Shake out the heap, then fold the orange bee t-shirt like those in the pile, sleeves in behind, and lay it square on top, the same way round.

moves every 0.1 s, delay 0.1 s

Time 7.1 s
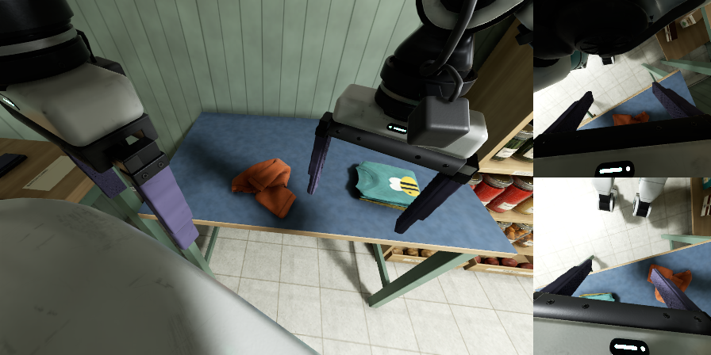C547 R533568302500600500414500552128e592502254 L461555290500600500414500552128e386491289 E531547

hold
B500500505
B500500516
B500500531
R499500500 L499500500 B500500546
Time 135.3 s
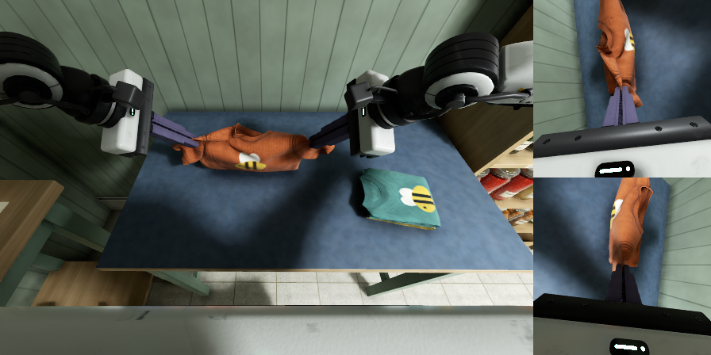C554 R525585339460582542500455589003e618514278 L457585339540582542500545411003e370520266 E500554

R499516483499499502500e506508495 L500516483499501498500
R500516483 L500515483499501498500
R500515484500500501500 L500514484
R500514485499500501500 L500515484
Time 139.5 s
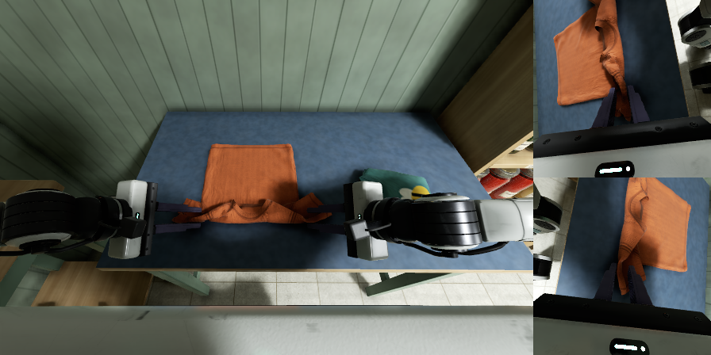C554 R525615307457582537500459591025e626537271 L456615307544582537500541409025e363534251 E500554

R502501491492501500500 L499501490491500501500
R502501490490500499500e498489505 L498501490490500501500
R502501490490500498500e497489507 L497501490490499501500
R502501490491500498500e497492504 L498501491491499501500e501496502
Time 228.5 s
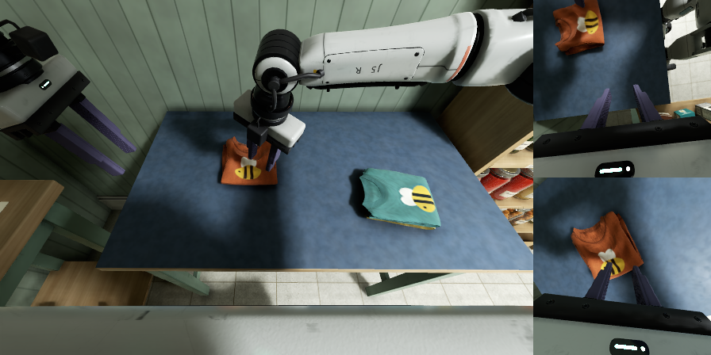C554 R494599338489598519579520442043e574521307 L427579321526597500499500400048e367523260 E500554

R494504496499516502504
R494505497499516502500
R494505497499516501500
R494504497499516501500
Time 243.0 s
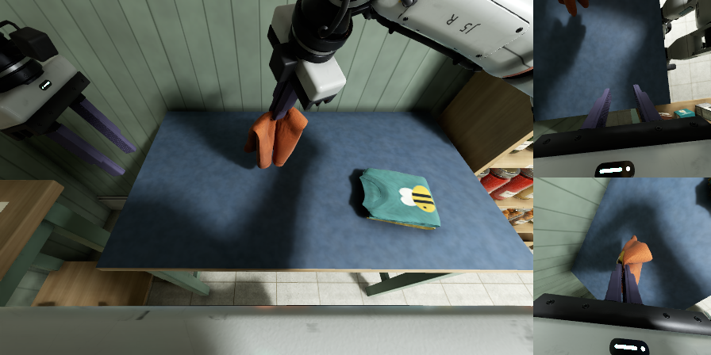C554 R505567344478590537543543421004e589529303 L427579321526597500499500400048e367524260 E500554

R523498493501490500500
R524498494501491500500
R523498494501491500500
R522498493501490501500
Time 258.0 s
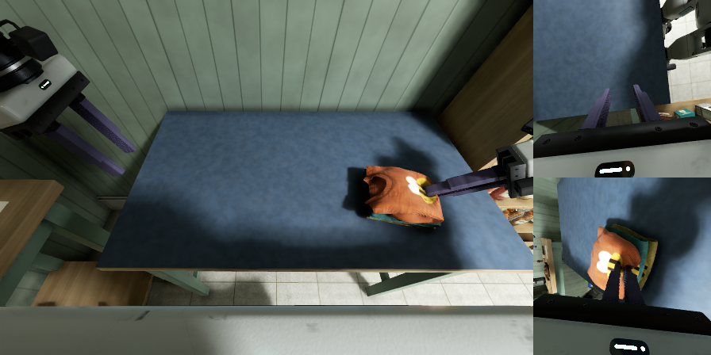C554 R594604319427568508567574493017e636538241 L427579321526597500499500400048e367523260 E500554

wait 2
R503503500
R504503500499500497500
R504503500499501496500
R505503499500501497500
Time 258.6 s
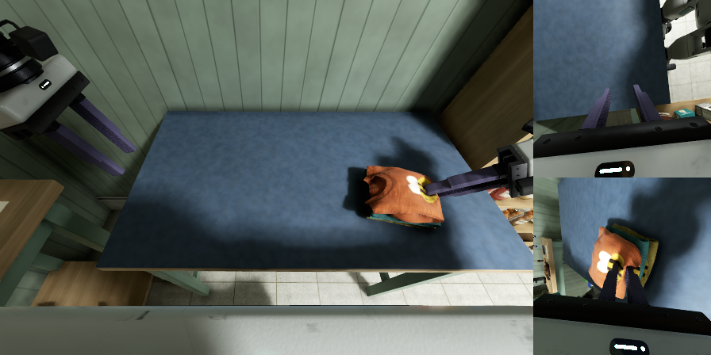C554 R594604318428569508568573493017e636538241 L427579321526597500499500400048e367523260 E500554

R506502499500501497500
R507502499499501497500
R507502499499501496500
R508502499499501496500
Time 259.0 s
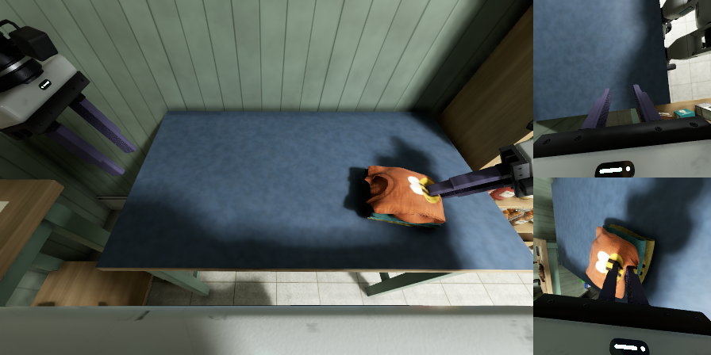C554 R596604318431571509571570492017e636537240 L427579321526597500499500400048e367523260 E500554

R508502498499501497500
R509502498499501497500
R509502498499501497500
R509502499500501496500
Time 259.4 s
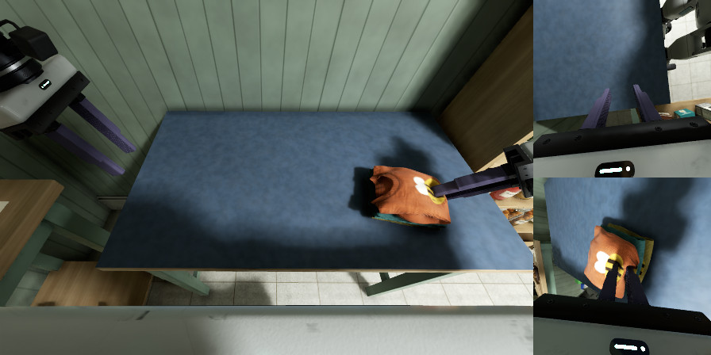C554 R599604318434575509574567490017e636536239 L427579321526597500499500400048e367523260 E500554

R510502499500502496500
R510501498499502497500
R511501497499501497500
R513501497499501497500
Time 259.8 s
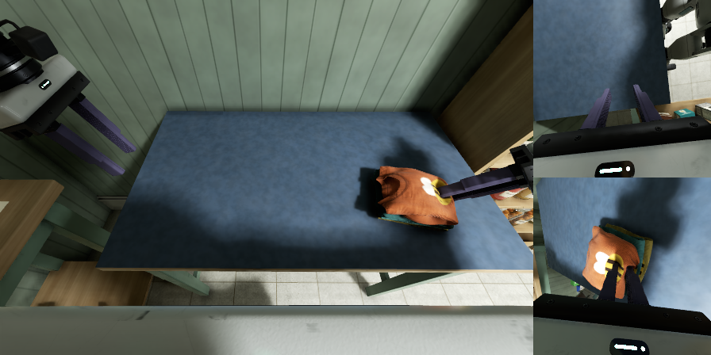C554 R603604317438577510577563488018e637534238 L427579321526597500499500400048e367523260 E500554

R513500498499502497500
R511500498499502497500
R508499499499501497500
R505498500500500497500
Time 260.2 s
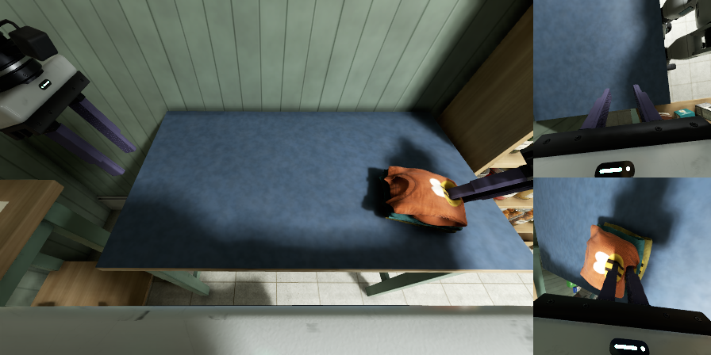C554 R608604316441580511579560486018e637533236 L427579321526597500499500400048e367523260 E500554

R503496500500500496500
R501494500500500496503
R501491500499500495500
R500488500499500495505
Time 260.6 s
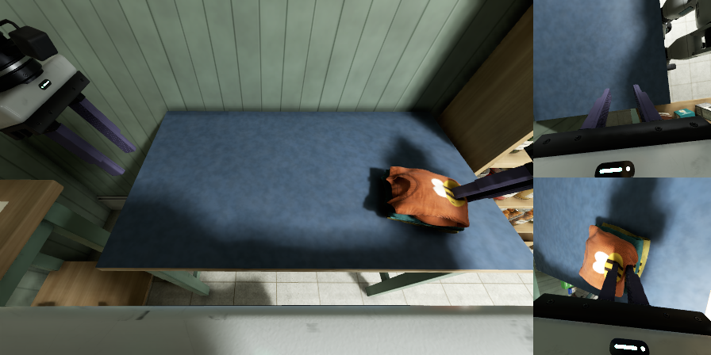C554 R610603316446583511582555486018e637532235 L427579321526597500499500400048e367523260 E500554

R500486500499500495500
R500484500499500495500
R500483500499500495500
R499482500499500495505
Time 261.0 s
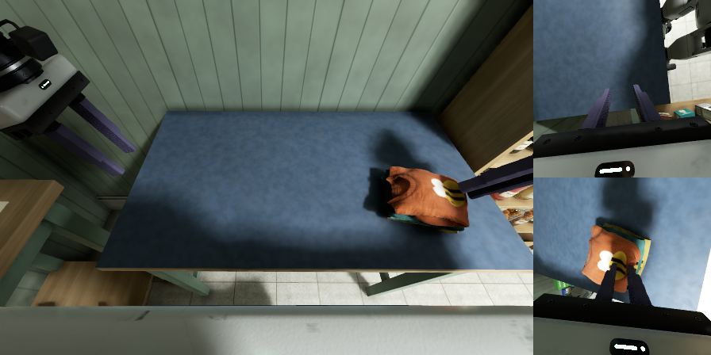C554 R610597316453588509586548485023e637532235 L427579321526597500499500400048e367523260 E500554

R499483500499500495500
R499484500499500495500
R500486500499500496500
R500488500499500497500
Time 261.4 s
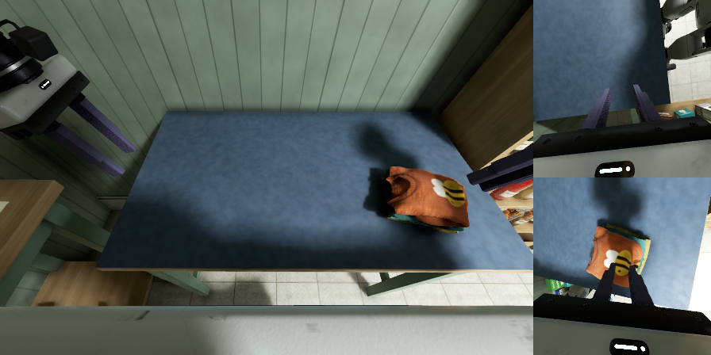C554 R610589316460591508590541484028e637531235 L427579321526597500499500400048e367523260 E500554

R500491500499500498500
R500495500499500499503
hold
R499499500
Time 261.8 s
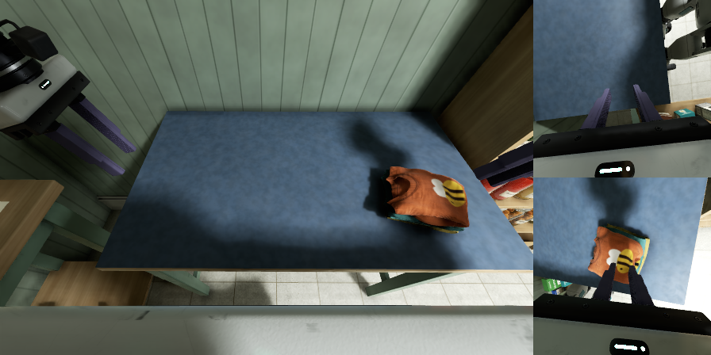C554 R610585316463593507591538483028e637532236 L427579321526597500499500400048e367523260 E500554

hold
R500500500500500500503
hold
hold
hold
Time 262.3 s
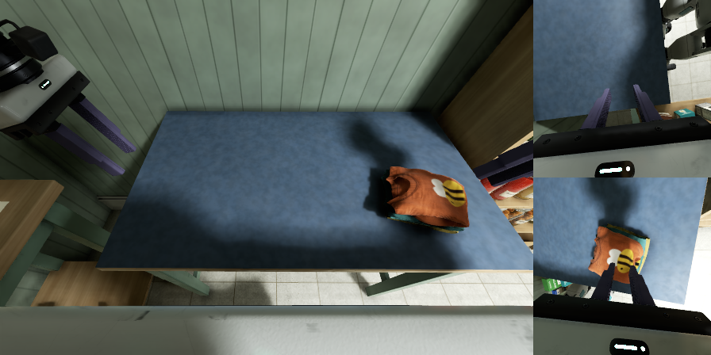C554 R610585316463593507591538483031e637532237 L427579321526597500499500400048e367523260 E500554

L501500500500499499500
R500500500499501500500 L503500500499498499500
R501500500499503499500 L506501499499497499500
R502501500498505499503 L509501498499496498497
R502501499497506499500 L512501498499495497500
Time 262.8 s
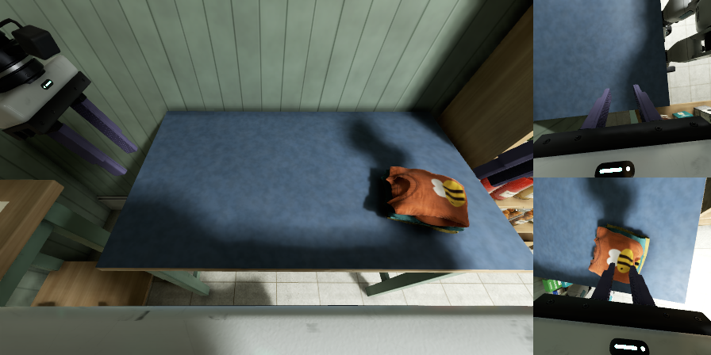C554 R610585316464593507591537481031e637532237 L429579321527596500502499400048e367523260 E500554

R502501499497507498506 L514501498498494497500
R503502500497509498500 L517501497497493497500
R504502500496510498509 L519501496497492496493
R504502499496511498500 L521501496497491495500
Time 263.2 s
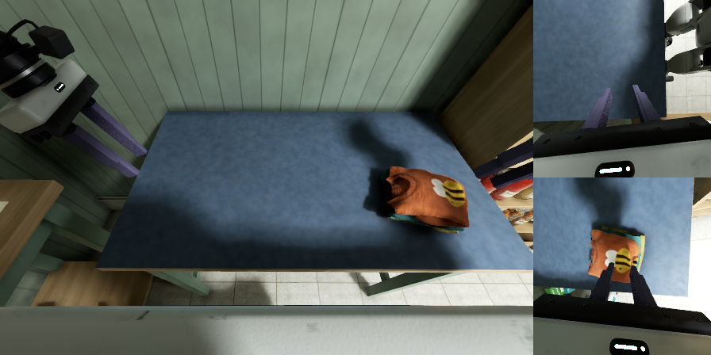C554 R611585316467594507589534469037e637532237 L435579320531595499511496401045e368524261 E500554

R503502499496512498504 L523502496497490495496
R504502499495513498500 L525502496496490495500
R504503499495513497504 L526502496496490494496
R505503500495514497500 L527502496495489494500e502499505
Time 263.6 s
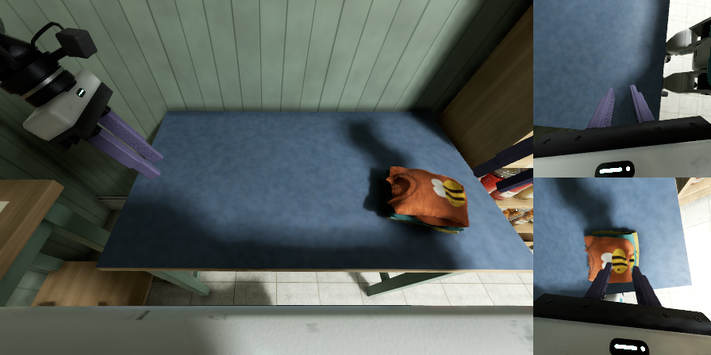C554 R612586315471595506582528451044e637532237 L445580318538593500525489404034e369524263 E500554

R505503499495515497505 L527502496494489494496e503496506
R505503499495516497500 L528502496494489493500e503499506
R505503499495516497504 L529502496494488493495
R505503499496516497500 L529503495494488494500
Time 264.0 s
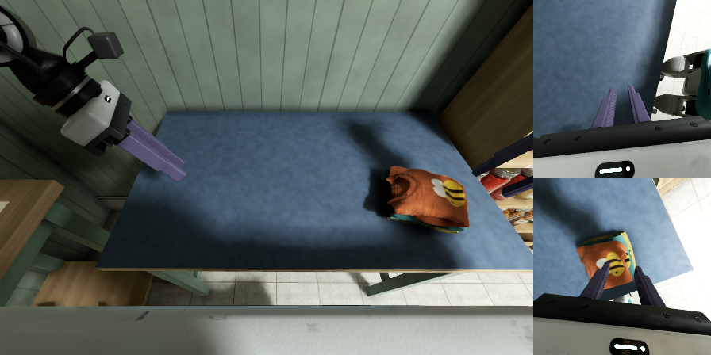C554 R614588315476597504570520431053e636532238 L457581316547589499540478411026e370524266 E500554

R505504499496516496505 L529503495494489494497
R506504499496517496500 L529503495493489493500
R505504499496517497505 L529503496493489493497
R505504499496517497500 L528503496493490493500
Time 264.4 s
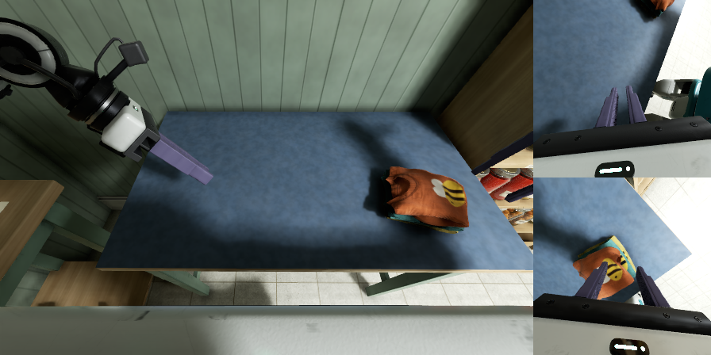C554 R617589314483598503551512415062e636533238 L470582314555584500552466422018e372525271 E500554

R505504499497516496504 L527503496493491493497
R505504499498516496500 L525503496493491494500
R505504499498516497504 L525503496493491494500e507501510
R505504499497515497500 L524504497494492494500e506501509
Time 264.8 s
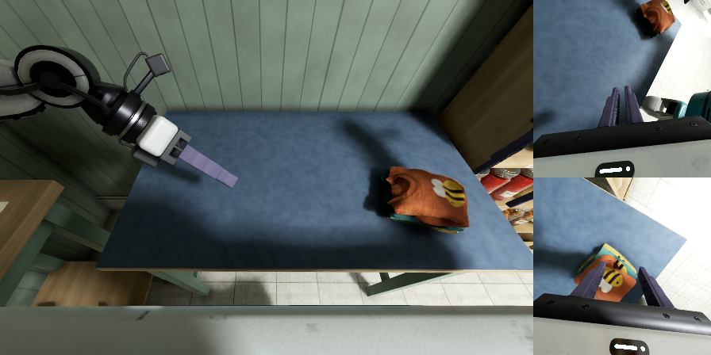C554 R619591314489599502528505404071e636533238 L482584312563578499559452435012e375526275 E500554

R504505500498515497503 L522504497494493494500e507501509
R504505500498514497500 L519503497494494495500e506503508
R504505499498513497503 L518503498495494495503e505504507
R503505499499512497500 L517505498495495495500
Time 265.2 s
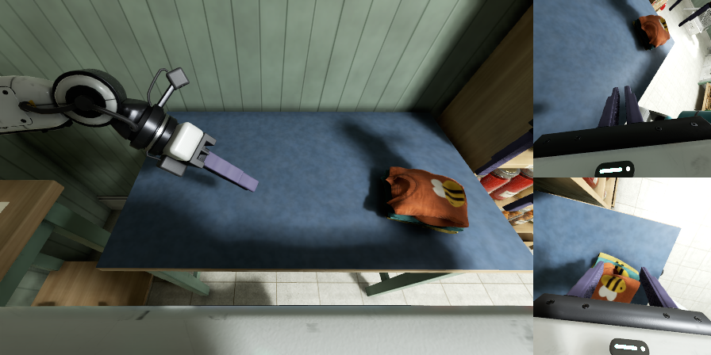C554 R621593314494600501505501400078e636533239 L492586311569572499561441447012e378527279 E500554

R504505499499511497500 L516506498495495495500
R503505499499510498500 L516507499496495495500
R502505500500509498503 L516508498496496495495
R502505500500507498500 L516510498495496495500
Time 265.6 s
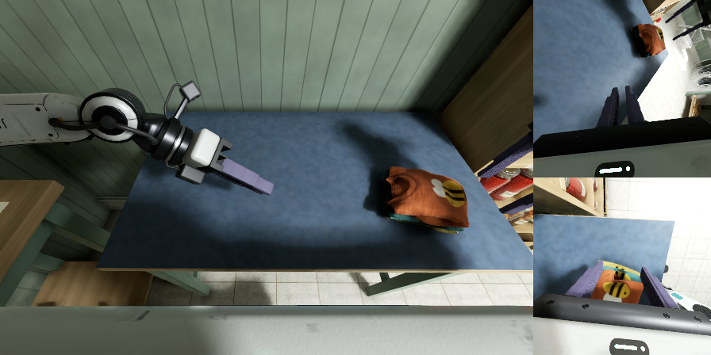C554 R623595313498600500488500401081e636534239 L500588310574567500560433456015e381529283 E500554

R502505499500506499500 L516512498494495495500
R501506500500504499500 L516512499495495495500
R501506500500503499500 L517512499495496495500
R500508500 L516513499495496495500
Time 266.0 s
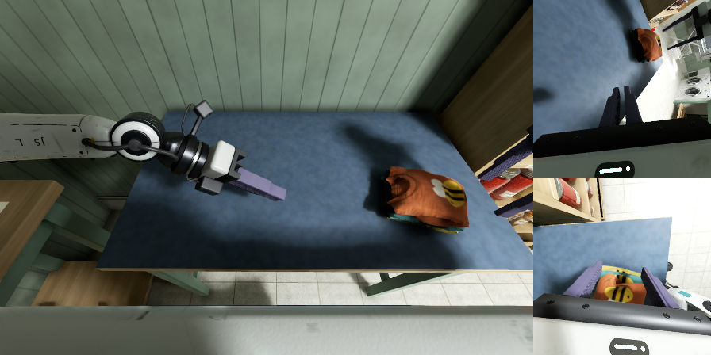C554 R623598313500600500479500402084e636534239 L507593309579561500557425466010e384534286 E500554

R500510500 L515513499495496495500
R499512500 L514513498495497495500
R499514500500501500500 L513513499496497496500
R499517500 L513512499496497496500
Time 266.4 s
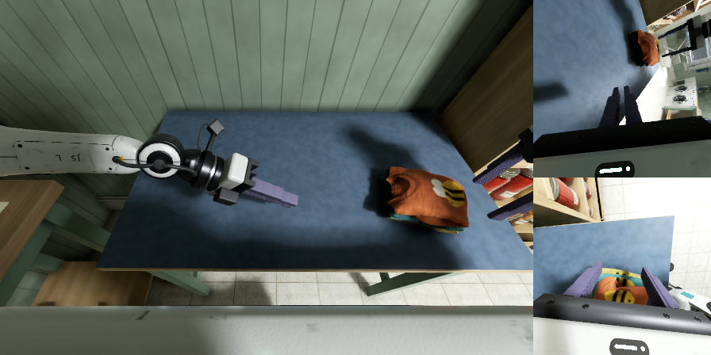C554 R623602313500600500477500403084e636534239 L514599309584555499553419475010e388540290 E500554

R498518500 L512511499496497496500
R498518500 L510510499497498497500
R499517501 L509510499497498497500
R499515501 L507508500497498497500
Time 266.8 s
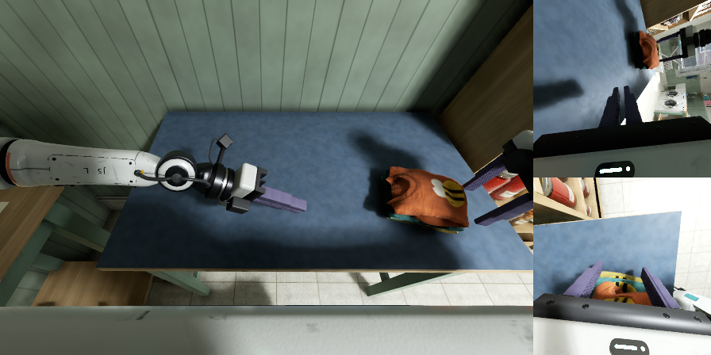C554 R623610313500600500476500403084e636535240 L519604308587550500549415482010e392546291 E500554

R498513500 L506506500498499498500
R499510500 L504505500499499499500
R500506500 L502503500
hold
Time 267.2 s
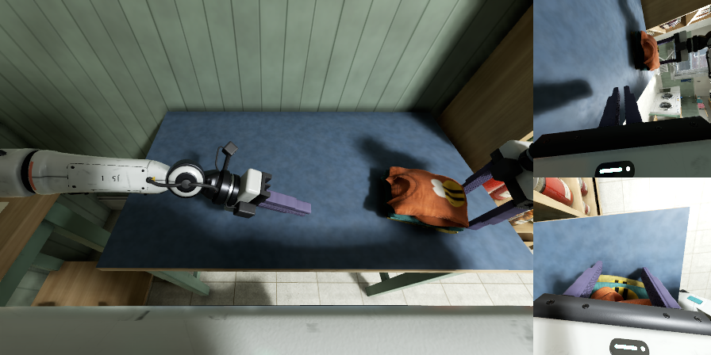C554 R622616313500600500476500403084e636537241 L522607308588547500547413486010e393550291 E500554

R499501500
L500500500
R500500500
hold
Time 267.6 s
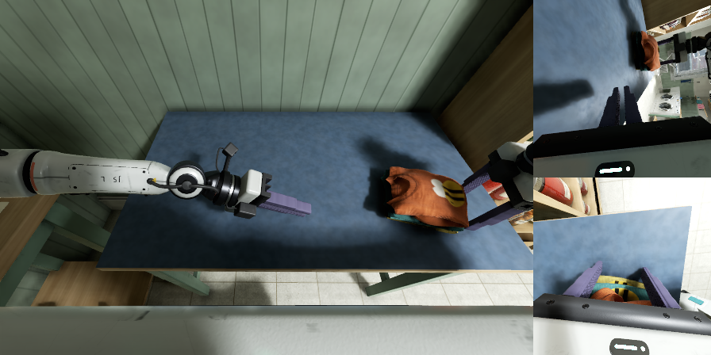C554 R622617313500600500476500403084e636537241 L522607308588547500547413486010e394550292 E500554

R499499500
hold
R497500501
R496500501
R495500501500501501500
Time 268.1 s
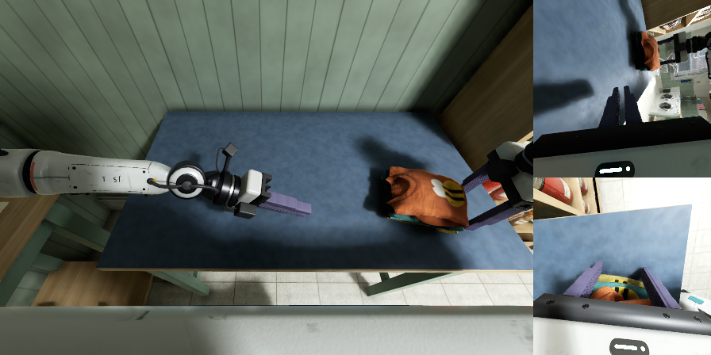C554 R621616314500600500476500403084e636537241 L522607308588547500547413486010e394550292 E500554

R495500501
R495500502500500500500
R495499501
R494499501
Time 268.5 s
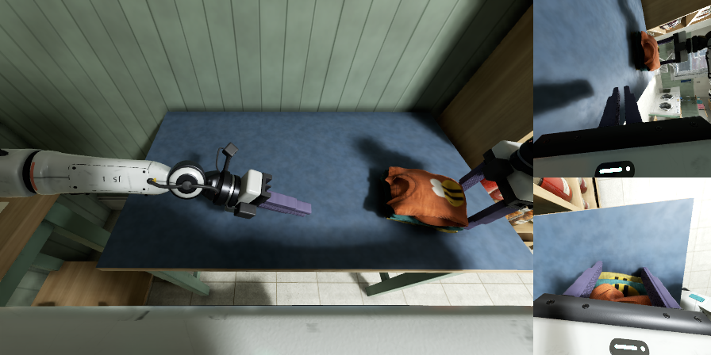C554 R619616314500600500476500403084e636538242 L522607308588547500547413486010e394550292 E500554

R494500501
R494501501
R494500501
R494500501500499500500
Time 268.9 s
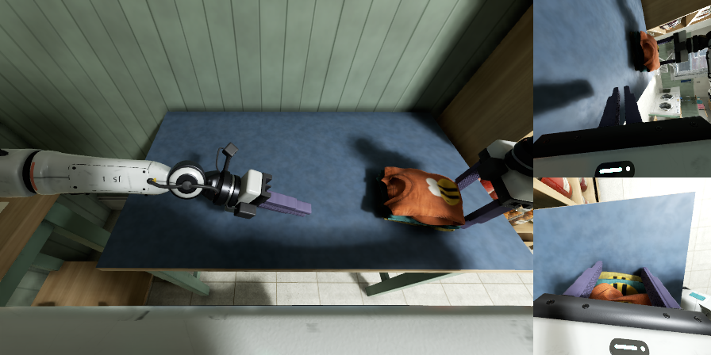C554 R616616314500600500476500403084e636538242 L522607308588547500547413486010e394550292 E500554

R494500501
R494500501
R494500501500499500500
R493500502
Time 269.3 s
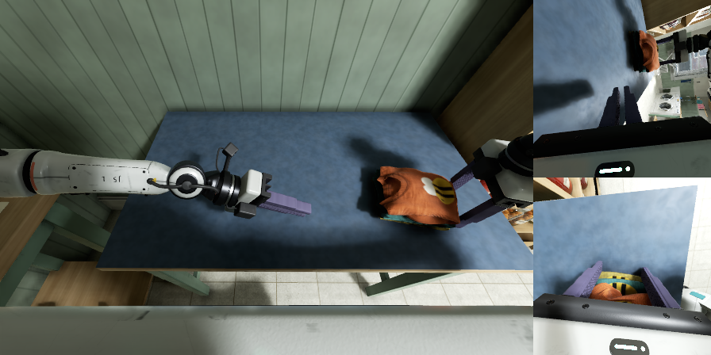C554 R614616315500600500477500403084e635539243 L522607308588547500547413486010e394550292 E500554

R493500502500499501500
R493500501500499501500
R494501501500499500500
R494501501500499500500
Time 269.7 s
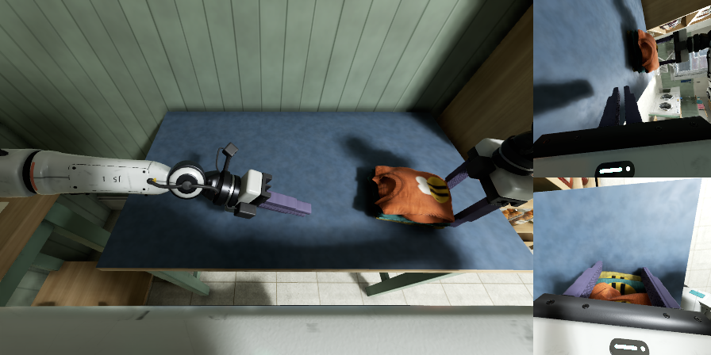C554 R611616315499600500478500402084e635540245 L522607308588547500547413486010e394550292 E500554

R494500501500499500500
R494500501500499500500
R495500501500499500500
R495500501
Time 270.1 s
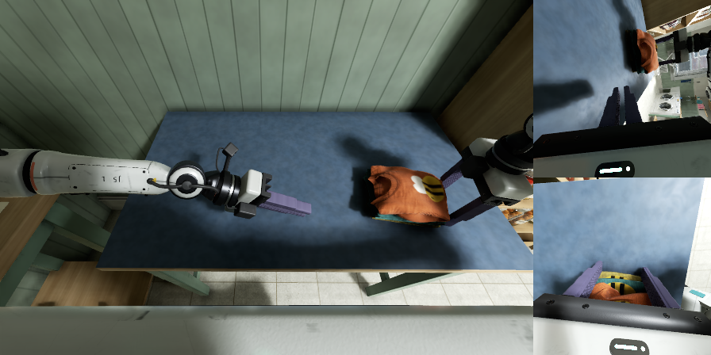C554 R608616316500600500480500402084e635541246 L522607308588547500547413486010e394550292 E500554

R495500501500499500500
R496500501
R496500500500499500500
R497500500
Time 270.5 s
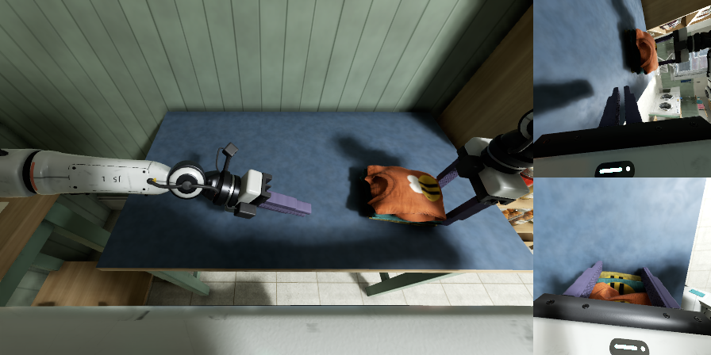C554 R606616316500600500481500402084e635542247 L522607308588547500547413486010e394550292 E500554

R498501500
R499501501
hold
R499500500
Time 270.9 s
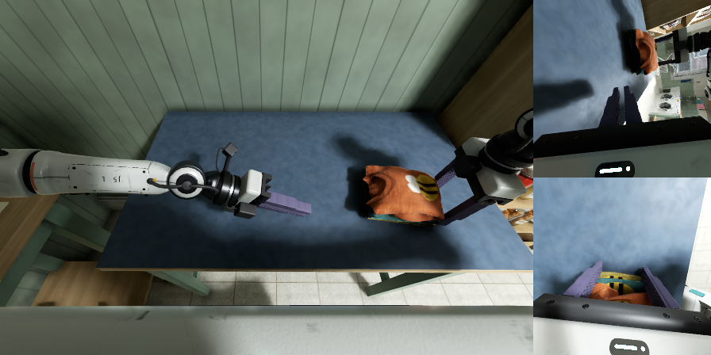C554 R606616316500600500481500402084e634542247 L522607308588547500547413486010e394550292 E500554

hold
R502499500
R504498499
R507497499500499500500
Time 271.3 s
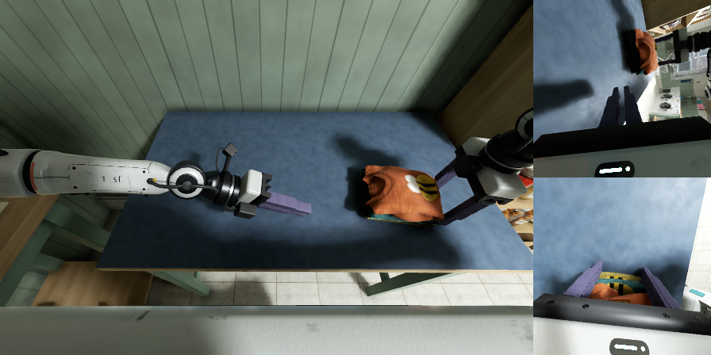C554 R606616316500600500481500402084e635542247 L522607308588547500547413486010e394550292 E500554

R509497498
R510496498
R510494498
R508493499500499500500
